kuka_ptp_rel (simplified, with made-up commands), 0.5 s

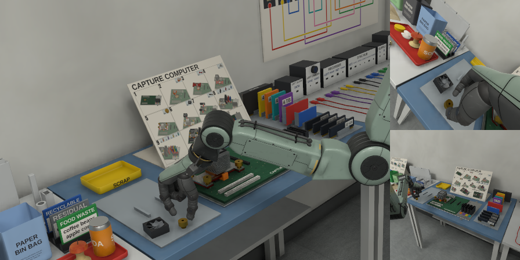R joints -44 15 96 -17 -79 26, 538 379 852, 0 0 -100, 96 27 0, 19, tips 20 30 149, 20 82 150, 8 53 89, -14 48 80. Torso joints 658. Base. Camera -389 1007 1493, 74 -56 -36, -63 -76 -11

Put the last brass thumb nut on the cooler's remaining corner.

PTP_REL {A1 0.08, A2 -0.79, A3 -2.50, A4 -0.19, A5 3.18, A6 0.91}
GRIP(18.9)
